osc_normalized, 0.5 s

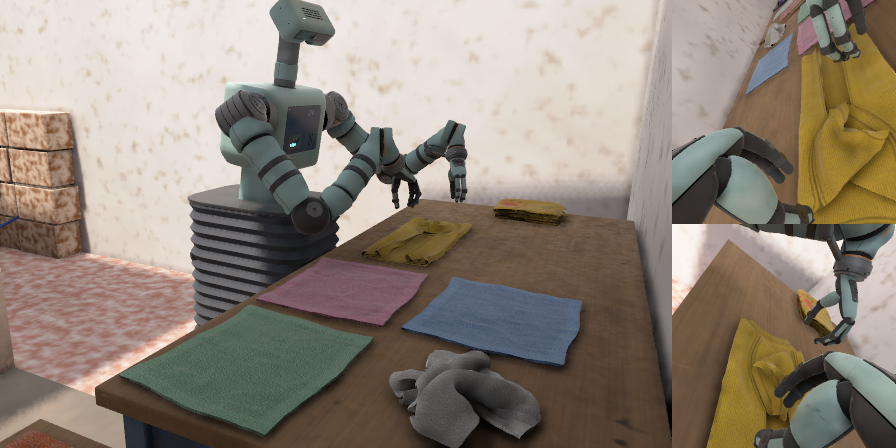R 399 62 895, 0 0 -100, 52 86 0, 34, tips 13 16 104, 18 63 105, 4 62 105. L 500 235 896, 0 0 -100, -55 83 0, 33, tips 13 -16 105, 18 -62 106, 3 -63 105. Base. Camera 888 -1347 1214, -43 87 -25, 89 45 1

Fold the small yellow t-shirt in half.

[-0.031, 0.425, -0.023, 0.001, -0.009, 0.307, 0.16, 0.000, 0.000, 0.000, 0.000, 0.000, 0.000, 0.000, 0.000, 0.000, 0.093, 0.030, -0.050, -0.006, 0.010, -0.298, 0.18, 0.000, 0.000, 0.000, 0.000, 0.000, 0.000, 0.000, 0.000, 0.000, 0.000, 0.000, 0.000]
